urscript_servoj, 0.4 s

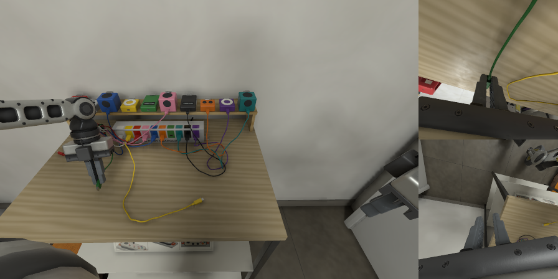R joints 84 54 -79 122 88 -87 16, 392 -167 194, 11 14 -98, -78 63 0, 19. L joints 59 86 -83 90 104 -86 -144, 274 471 51, -35 -25 -90, 59 -81 -1, 8. Torso joints 465. Base. Head 25 42. Camera 116 35 505, 67 31 -67, 42 -91 0
servoj([1.4669, 0.9429, -1.3761, 2.1219, 1.5280, -1.5256, 0.2782]) # right
rq_move(211) # right
servoj([1.0238, 1.5075, -1.4552, 1.5628, 1.8105, -1.4972, -2.5164]) # left
rq_move(237) # left
set_torso([0.465])
set_base([0.000, 0.000, 0.0000])
set_head([0.4351, 0.7344])

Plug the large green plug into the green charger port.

servoj([1.0499, 1.4723, -1.3890, 1.5997, 1.9302, -1.4055, -1.9919]) # left
rq_move(255) # left
